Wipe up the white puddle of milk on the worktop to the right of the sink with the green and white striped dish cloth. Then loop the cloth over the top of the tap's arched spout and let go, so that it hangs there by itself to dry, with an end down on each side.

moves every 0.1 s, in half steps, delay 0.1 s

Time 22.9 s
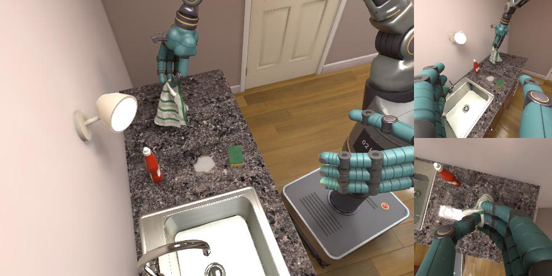C554 R454691468464591481453500588000t500481733i537507734m500509736r463502734e590572479 L578639344420534550558517580202t500620732i537383734m500383734r463383734e732546341

R509528491500498500500t500511496i500498499r500498499
R512560479501494498500m500491496
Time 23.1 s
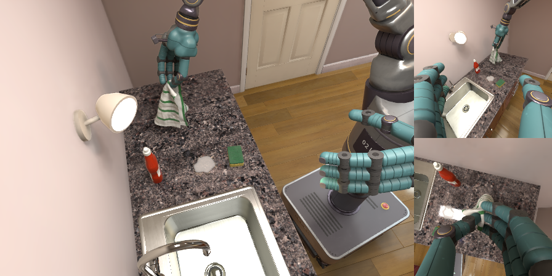C554 R454693468464591481453500588000t500481733i537507733m500509736r463502733e590572479 L578639344420534550558517580202t500620732i537383734m500383734r463383734e732546341

R514584471501490498500
R518602464502490496500i500499500
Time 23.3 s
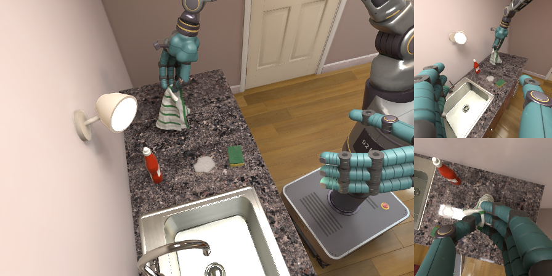C554 R455697467465592481452500588000t500482732i537506733m500510736r463501733e588574479 L578639344420534550558517580202t500620732i537383734m500383734r463383734e731546341

R520602463501492498500
R527596455501492498500
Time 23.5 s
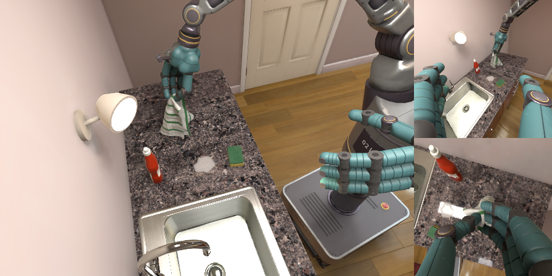C554 R457710462468593480448500585000t500482732i537506733m500510736r463501733e585577478 L578639344420534550557517580202t500620732i537383734m500383734r463383734e732546341

R528588452501494498500
R532580444501496498500
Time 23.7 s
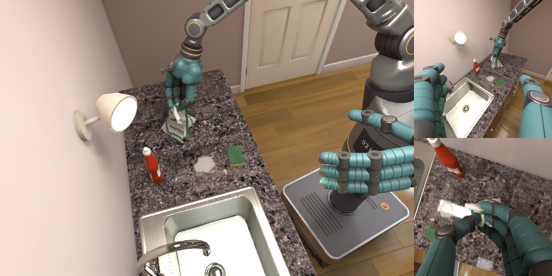C554 R459721458469593480446500584000t500482732i537505733m500510736r463501733e582580477 L578639345420534550558517580202t500620732i537383734m500383734r463383734e732546341

R533576438
R535572435
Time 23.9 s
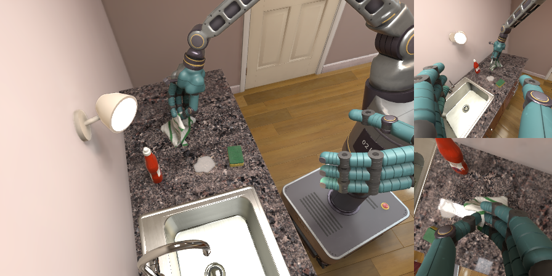C554 R462729452470593479445501583000t500482732i537505733m500510736r463501733e580583475 L578639345420534550557517580202t500620732i537383734m500383734r463383734e732546341

R536570433503500499500
R536568433
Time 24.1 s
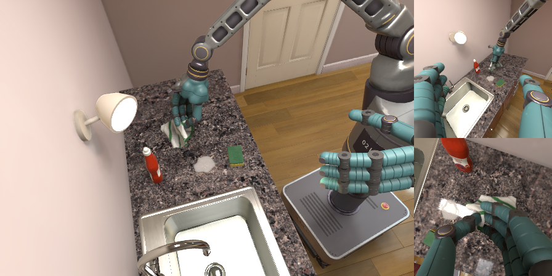C554 R465737445470593480445500583000t500482732i537505733m500510736r463501733e578585471 L578639344420534550557517580202t500620732i537383734m500383734r463383734e732546341

R536566433
R536568435501500498500
